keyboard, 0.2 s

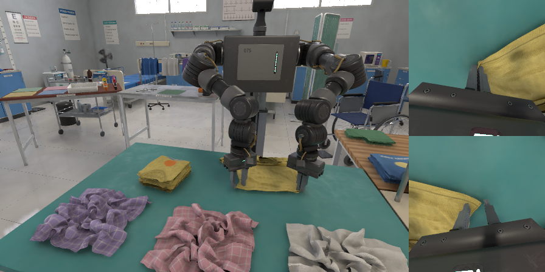R 125 475 715, 0 100 0, -92 -1 -40, 32. L 348 483 696, 0 100 0, -66 0 75, 3. Base. Camera 1277, 0 37 93, 100 0 0

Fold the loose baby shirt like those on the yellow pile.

L> x3
